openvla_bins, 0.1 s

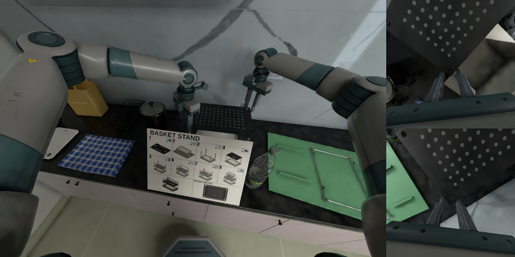R 310 -114 768, 3 69 72, -59 -58 57, 33. L -33 -8 669, -3 70 71, 60 58 -55, 33. Base. Head 0 46. Camera 1527, 0 -69 -72

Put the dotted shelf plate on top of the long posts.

128 129 128 128 128 128 56 128 128 129 128 128 128 56 128 128 128 128 128
